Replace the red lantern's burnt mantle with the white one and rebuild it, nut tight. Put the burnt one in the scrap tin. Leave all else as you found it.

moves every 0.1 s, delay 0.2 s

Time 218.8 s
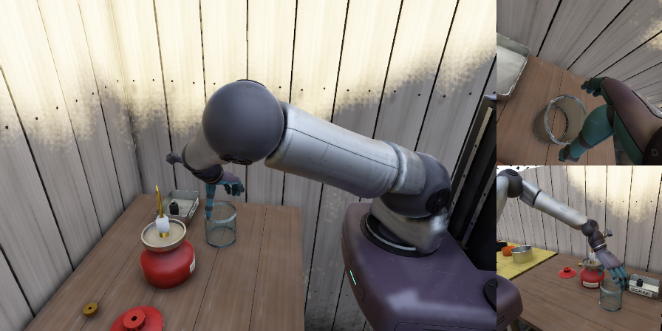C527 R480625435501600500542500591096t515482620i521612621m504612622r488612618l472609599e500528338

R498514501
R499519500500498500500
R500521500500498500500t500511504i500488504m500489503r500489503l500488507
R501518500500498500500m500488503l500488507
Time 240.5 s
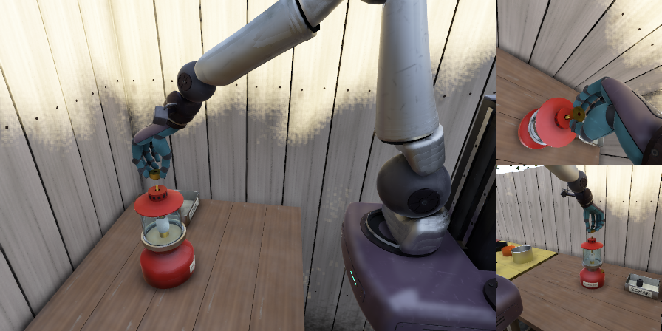C527 R447581401500600500403500525022t514528624i522564625m504566625r488561622l472562609e545484368

R501499500
hold
hold
R501503500
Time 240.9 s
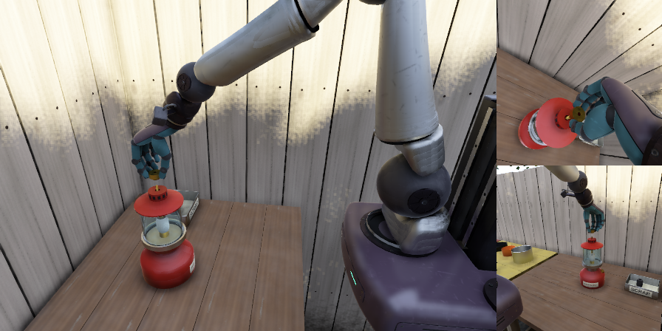C527 R447581400500600500403500525021t515529624i522564625m504566625r488561622l472562609e545484368

R501507499
R501509499
R501509499
R502509500
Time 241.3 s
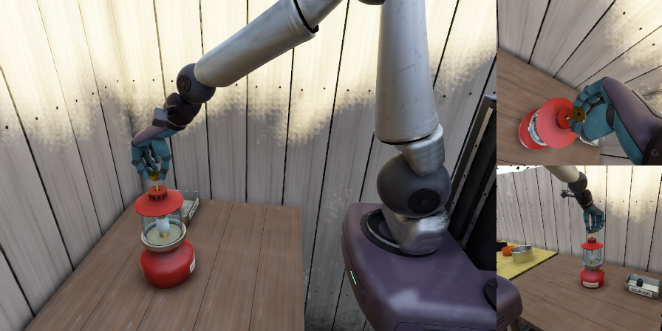C527 R447583400500600500403500525021t515529624i522564625m504566625r488561622l472562609e544484368

R502509500
R501509501
R501509500
Rt502520494i499488497
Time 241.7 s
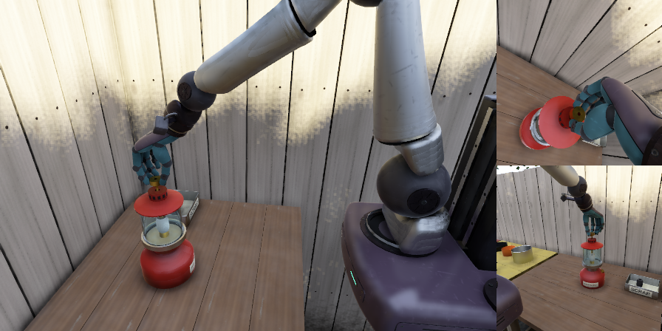C527 R447586400500600500403500525021t515529624i522564625m504566625r488561622l472562609e542485369

R501503500
Ri499488496m501492498
Rt503523492i499486495m501491497
Rt503524492
